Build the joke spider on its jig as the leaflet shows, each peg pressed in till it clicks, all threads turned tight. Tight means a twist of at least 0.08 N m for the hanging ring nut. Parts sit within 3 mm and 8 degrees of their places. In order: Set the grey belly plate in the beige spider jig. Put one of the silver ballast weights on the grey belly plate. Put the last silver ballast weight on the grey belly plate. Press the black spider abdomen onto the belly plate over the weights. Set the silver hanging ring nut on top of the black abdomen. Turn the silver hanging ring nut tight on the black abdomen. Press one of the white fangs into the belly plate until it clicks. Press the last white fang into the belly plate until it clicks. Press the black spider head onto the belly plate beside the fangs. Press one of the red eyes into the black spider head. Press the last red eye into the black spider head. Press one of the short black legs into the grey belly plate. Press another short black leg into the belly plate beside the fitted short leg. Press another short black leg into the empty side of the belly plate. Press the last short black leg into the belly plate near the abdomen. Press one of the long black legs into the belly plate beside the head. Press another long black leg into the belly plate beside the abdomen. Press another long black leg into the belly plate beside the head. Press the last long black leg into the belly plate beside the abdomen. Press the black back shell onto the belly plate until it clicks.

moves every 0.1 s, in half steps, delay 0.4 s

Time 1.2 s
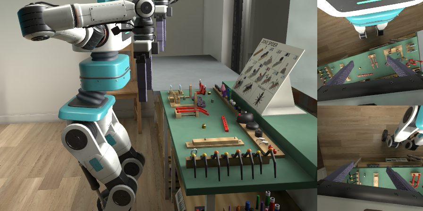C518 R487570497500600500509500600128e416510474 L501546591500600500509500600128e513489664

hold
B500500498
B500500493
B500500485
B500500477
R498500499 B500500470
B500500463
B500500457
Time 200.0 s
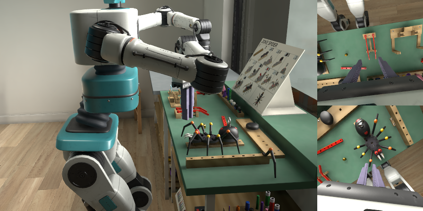C518 R523601526500600500438500422016e530544452 L543592590500600500493500600064e505516654

R557510460500498500500
R531530478
R511546491
R504552498
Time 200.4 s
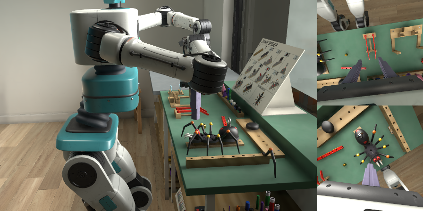C518 R531600519500600500438500422000e528542446 L543592590500600500493500600064e505516654

R500542500
R499520502
R500506500
hold
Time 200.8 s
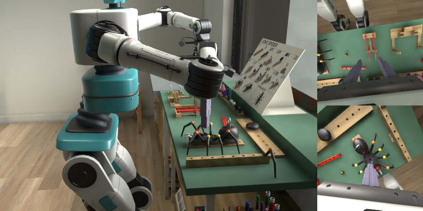C518 R537607515500600500438500421000e525544441 L543592590500600500493500600064e505516654

hold
hold
R500502500
R500506500
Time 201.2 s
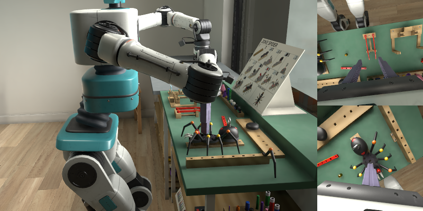C518 R537612515500600500438500421000e524547441 L543592590500600500493500600064e505516654

R500510500
R499510502
R499510502
R500512500
R500518500
R500522500
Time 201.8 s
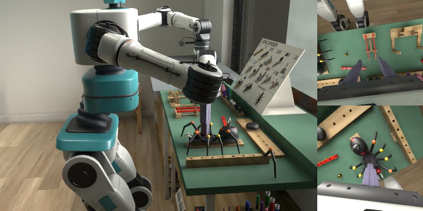C518 R537613515500600500438500421000e524547441 L543592590500600500493500600064e505516654

R500526500
R500530500
R500534500
R503502500
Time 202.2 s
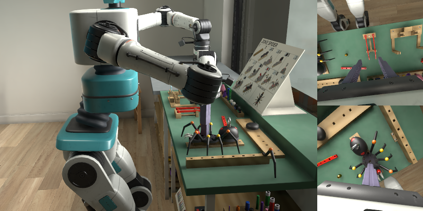C518 R537613515500600500438500421000e524547441 L543592590500600500493500600064e505516654

R502502501
hold
R497502500
hold
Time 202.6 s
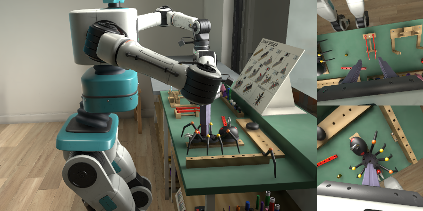C518 R537613515501600500438500421000e524548441 L543592590500600500493500600064e505516654

hold
R497490500
R497472500
R500444500
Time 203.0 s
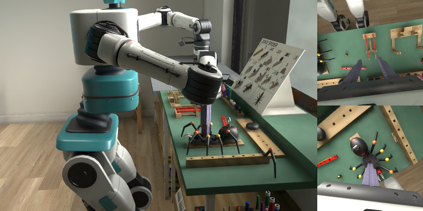C518 R538613515500600500438500421000e524548441 L543592590500600500493500600064e505516654

R504428495500494500510
R517442480500474500509
R532468459499450502522e489468467
R546488440499428502500e482456457
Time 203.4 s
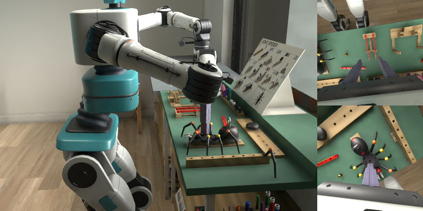C518 R538611515500600500438500421000e524547441 L543592590500600500493500600064e505516654

R556496427500412500500e474462451
R561498423500404500500e471476454
R562500421500402500500
R564500423500402500500
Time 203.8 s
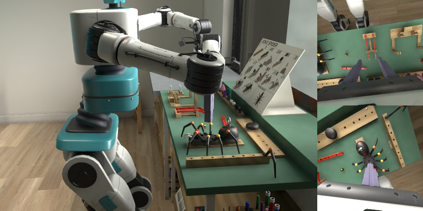C518 R541599511500600500455500411006e524540438 L543592590500600500493500600064e505516654

R562502421501402498500
R562502421500400497500
R562500421498400499500
R562500421498402499500
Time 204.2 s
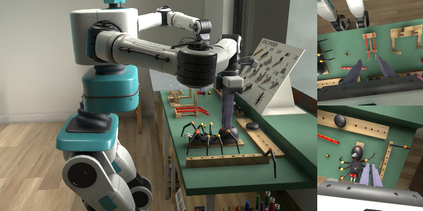C518 R554598494500600500522500402008e518533428 L543592590500600500493500600064e505516654

R560502425500404500500
R556504430501410498500
R540512452500436497500
R520522475498466499500
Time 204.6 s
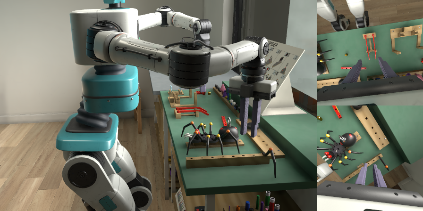C518 R568599477500600501582501443022e515532424 L543592590500600500493500600064e505516654

R507526493498486499500
R501526498
R499522502
R500516500
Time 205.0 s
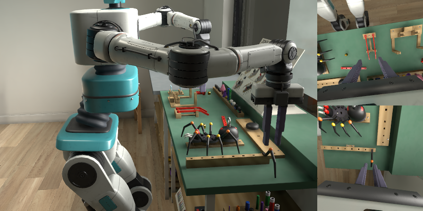C518 R579600462500600501600500501022e514532423 L543592590500600500493500600064e505516654

R500508500
R500504500
hold
hold
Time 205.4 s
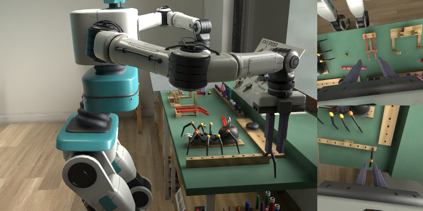C518 R580605461500600501600500507022e515534424 L543592590500600500493500600064e505516654

R500508503
R502516504
R502528501
R502534501
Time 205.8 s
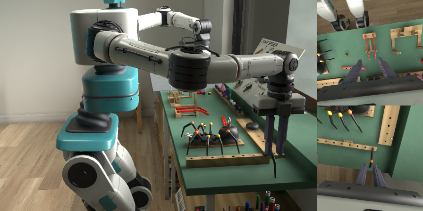C518 R580606461500600501600500507022e515534424 L543592590500600500493500600064e505516654

R500524500
R500512500500500500478
hold
hold
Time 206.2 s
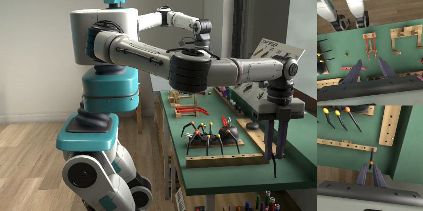C518 R580611462500600501600500507022e515536425 L543592590500600500493500600064e505516654

hold
hold
hold
R500498500
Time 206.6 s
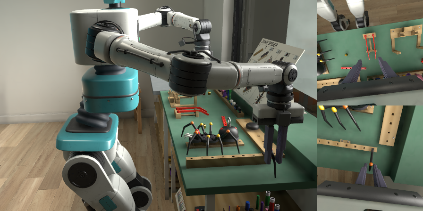C518 R580613462500600501600500507011e515537425 L543592590500600500493500600064e505516654

R500488500
R499472502
R498438503500496500500
R496410509500490500500
R488406533500466500500
R479424564499436502500
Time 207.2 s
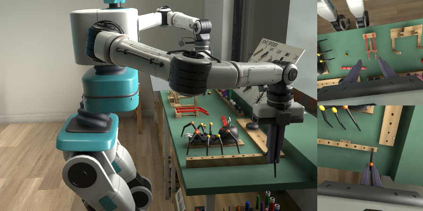C518 R580612462500600501600500507006e515536425 L543592590500600500493500600064e505516654

R471456588499410502500
R465484603499396502500
R461498608499390502500
R463500609500388500500
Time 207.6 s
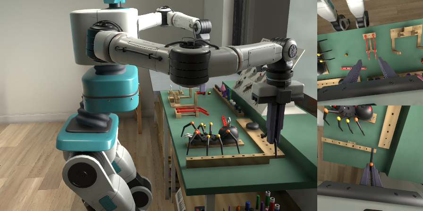C518 R579596465501600501598499519006e515531424 L543592590500600500493500600064e505516654

R463500609502388501500
R463500609502390501500
R463502609500390500500
R463506609500390500500
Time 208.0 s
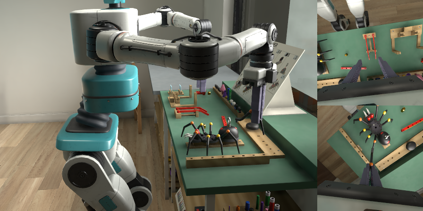C518 R571590489500600499549501587006e523529434 L543592590500600500493500600064e505516654

R465520603502396501500
R470538589502408501500
R479552559503438500500
R490556530501468498500
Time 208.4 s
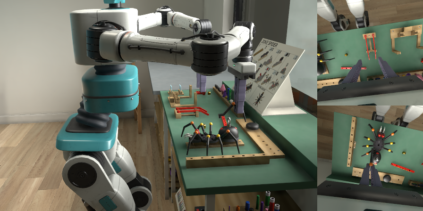C518 R562590513500600499468501595006e531530449 L543592590500600500493500600064e505516654

R497554510501488498500
R499546502
R501534498
R501524498500500500500
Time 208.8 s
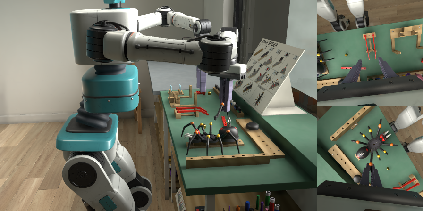C518 R557599530500600500421500561006e534534459 L543592590500600500493500600064e505516654

R501514498
R500506500
R500502500
hold
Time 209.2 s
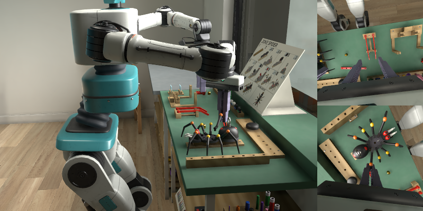C518 R557607531500600500419500559006e533538459 L543592590500600500493500600064e505516654

hold
hold
R498502499
R497502498502502501500
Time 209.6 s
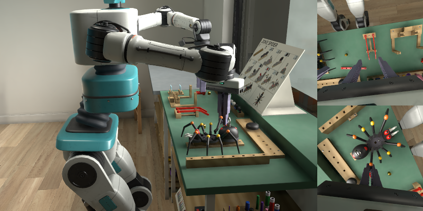C518 R557609531500600500419500559006e533539459 L543592590500600500493500600064e505516654

R498506496
R500510497500502500500
R500512500
R499510502
R500506500
R500502500
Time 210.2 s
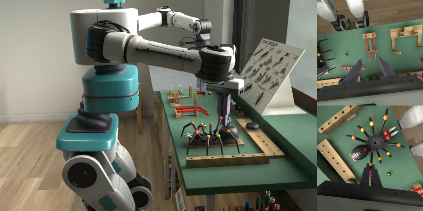C518 R556610530500600501420499560006e533539458 L543592590500600500493500600064e505516654

R500502500
hold
hold
R500500500500500500510
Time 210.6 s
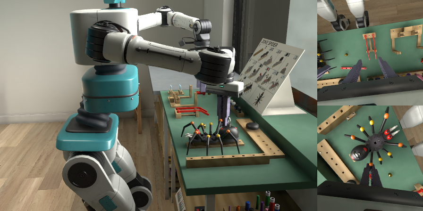C518 R556612530500600500420500560006e533540458 L543592590500600500493500600064e505516654

hold
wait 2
R500498500
R500486500
R500472500
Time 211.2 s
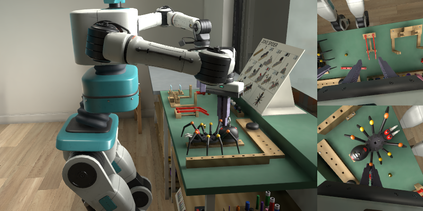C518 R556612530500600500420500560008e533540458 L543592590500600500493500600064e505516654

R500452500
R500440500
R500456500
R496480495499500502494
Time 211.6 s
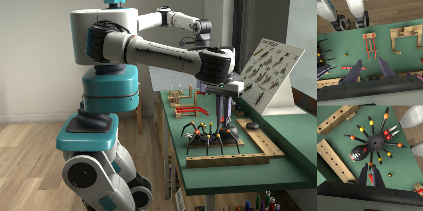C518 R556611530500600500420500560016e533540458 L543592590500600500493500600064e505516654

R480494476
R466498455500500500484
R455502440500498500500
R453504436
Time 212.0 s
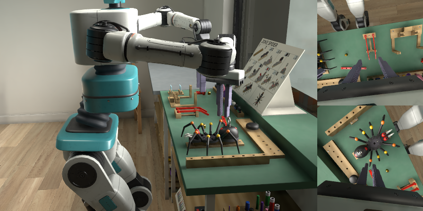C518 R556601530500600500420500560016e534535458 L543592590500600500493500600064e505516654

R466520455
R484538481
R494550495
R500550497
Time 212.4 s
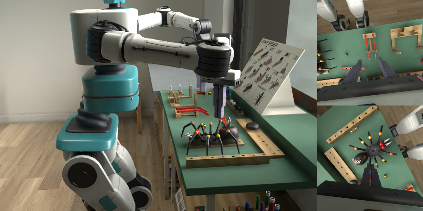C518 R550600521500600500420500560000e531535449 L543592590500600500493500600064e505516654

R500532500
R502512501
hold
R500500500
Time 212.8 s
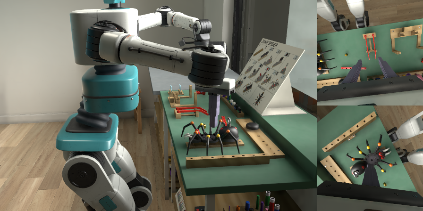C518 R545607515500600500420500559000e527538442 L543592590500600500493500600064e505516655

hold
hold
R500502500
R500506500500498500500
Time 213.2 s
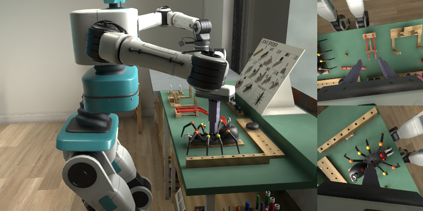C518 R545611515500600500420500559000e527540443 L543592590500600500493500600064e505516654

R500510500
R500510500
R500510500
R500512500
R500516500
R498520499500500500500
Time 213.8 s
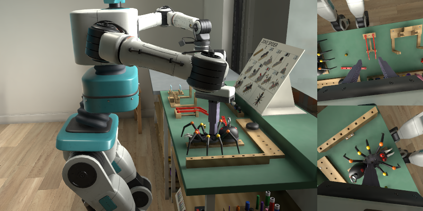C518 R545613515500600500419500559000e527540443 L543592590500600500493500600064e505516654

R498526499
R498530499
R498534499
R498538499
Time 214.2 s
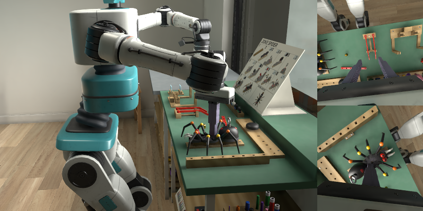C518 R545613515500600500419500559000e527541443 L543592590500600500493500600064e505516654

R503502500
R500502500
hold
hold
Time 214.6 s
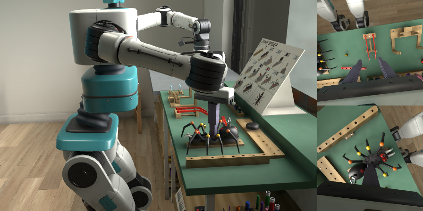C518 R545614515501600500419501559000e527541442 L543592590500600500493500600064e505516654

L500500500
R497502500500500500500
R496500499
R496488499
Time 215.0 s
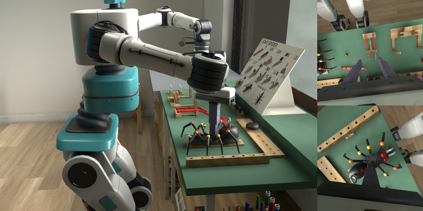C518 R545613515500600500419500559000e527541443 L543592590500600500493500600064e505516654

R498470499
R502442501
R505430506499506502510
R521446522499528502508
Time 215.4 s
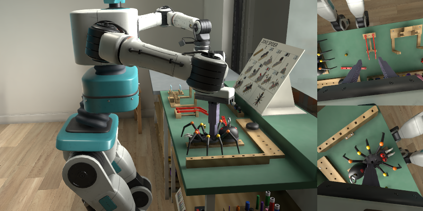C518 R545613515500600500419500559000e527541443 L543592590500600500493500600064e505516654

R540472544500554500540
R562490565500582500540
R580498573500602500540
R593502570501610498540
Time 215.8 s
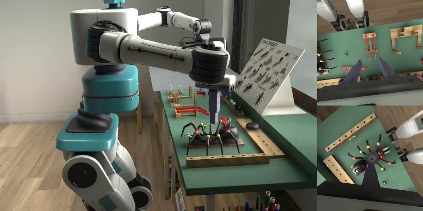C518 R546601516500600500422500562000e528536443 L543592590500600500493500600064e505516654

R600502560501610498526
R604506548501608498500
R602514537501602498500
R583526526501578496500
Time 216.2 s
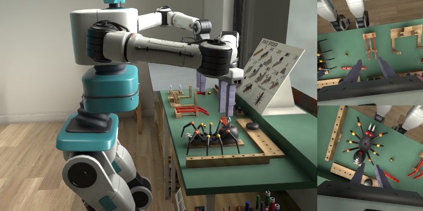C518 R560599530499600499476500597051e534535458 L543592590500600500493500600064e505516654

R558536515501552496500
R531540505500528497500
R513536499
R503528500
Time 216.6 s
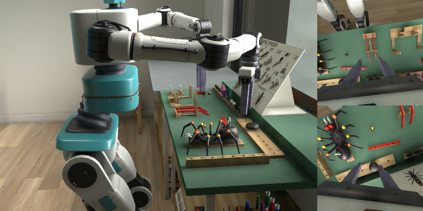C518 R582601540498600500551501586066e536534479 L543592590500600500493500600064e505516654

R502520501
R500512500
R500506500
hold
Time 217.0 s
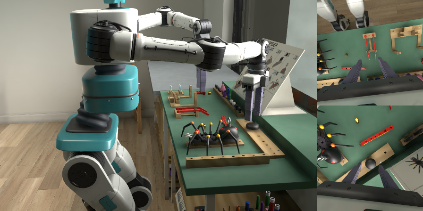C518 R587609541499600500566501575066e535537488 L543592590500600500493500600064e505516654

hold
hold
R502508501
R504516501
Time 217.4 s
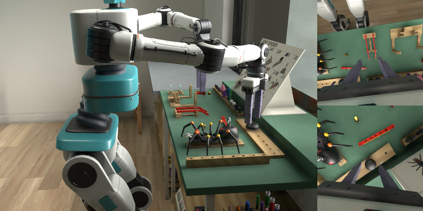C518 R587611541500600500565500576066e535538488 L543592590500600500493500600064e505516654

R503524500
R502528501
R502520501501500498500
R502508501501500498460
R501502498500500500460
R500500500500500500460
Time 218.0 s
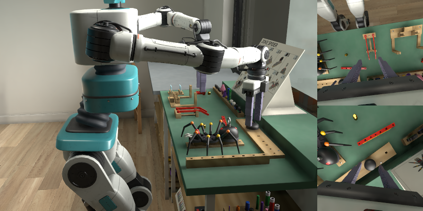C518 R588615541500600500565500576066e534540490 L543592590500600500493500600064e505516654

hold
hold
R500500500500500500460
R500498500500500500490
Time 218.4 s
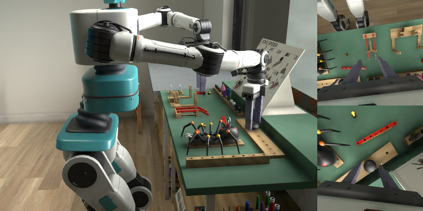C518 R588617542500600500565500576066e534541490 L543592590500600500493500600064e505516654

R500488500500500500490
R500472500500500500490
R493438500
R481410496
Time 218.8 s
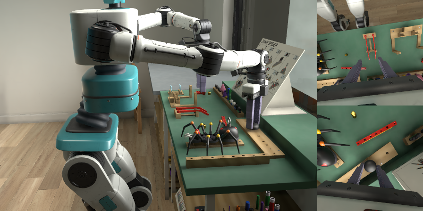C518 R588617542500600500565499576048e534541489 L543592590500600500493500600064e505516654

R452410485
R423426476
R401456466
R390482454
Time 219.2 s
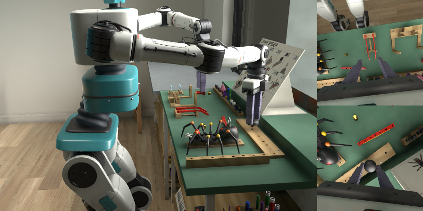C518 R587610542501600501565499576048e535538487 L543592590500600500493500600064e505516654

R390498440
R396504429
R406516422
R417532420
